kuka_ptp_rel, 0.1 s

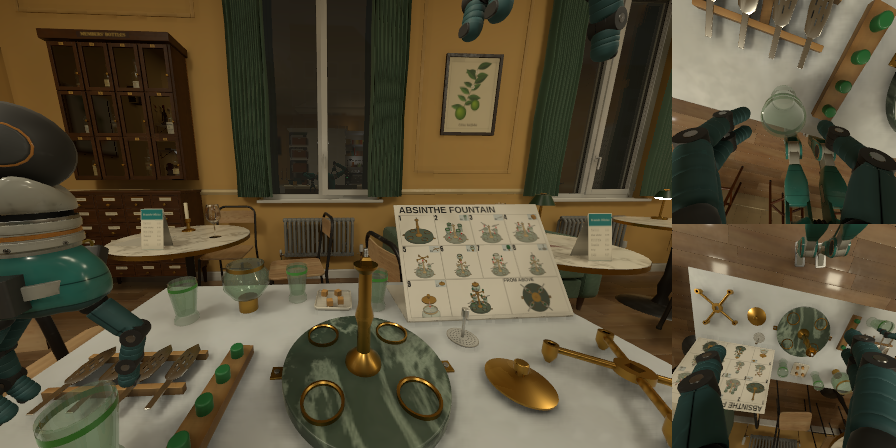R joints 107 83 -50 112 122 -115 -26, 350 -266 459, 0 0 -100, 0 100 0, 126, tips 0 -75 146, 12 74 147, -12 74 147. L joints 100 58 -98 103 -86 66 -26, 465 174 124, 0 0 -100, 0 -100 0, 74, tips 0 46 145, 12 -45 147, -12 -45 147. Torso joints 467. Base. Head -17 11. Camera 196 -27 332, 94 -29 -19, -29 -96 0

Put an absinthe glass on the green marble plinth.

L: PTP_REL {A1 -0.40, A2 -0.26, A3 -0.12, A4 -0.22, A5 -0.37, A6 -0.32, A7 0.07}
L: GRIP(72.7)
L: SET_thumb({thumb_x 0.0, thumb_y -2.5, thumb_z 0.5})
L: SET_index({index_x 0.0, index_y 2.7, index_z 0.0})
L: SET_middle({middle_x 0.0, middle_y 2.7, middle_z 0.0})
